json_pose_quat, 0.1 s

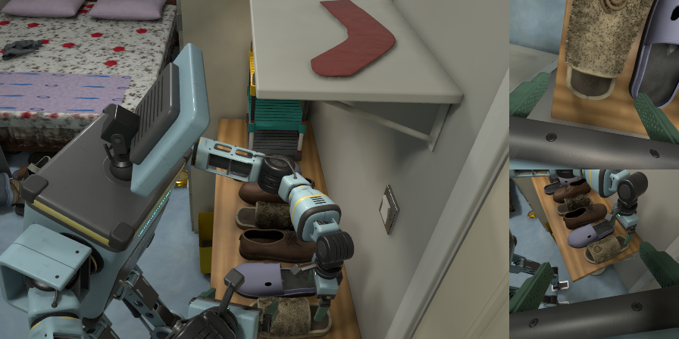R 444 -215 446, 5 81 -58, 99 3 12, 110. L 568 69 121, -9 -4 -100, -34 94 -1, 110. Base. Camera 574 -662 1152, -20 74 -64, 95 30 5
{"right": {"position": [0.444, -0.215, 0.446], "rotation": [0.290, -0.600, -0.656, -0.355], "gripper": 0.110}, "left": {"position": [0.568, 0.069, 0.121], "rotation": [0.046, 0.174, -0.984, 0.012], "gripper": 0.110}, "base": [0.000, 0.000, 0.000]}

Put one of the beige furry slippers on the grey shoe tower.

{"left": {"position": [0.568, 0.069, 0.112], "rotation": [0.046, 0.174, -0.984, 0.011]}}
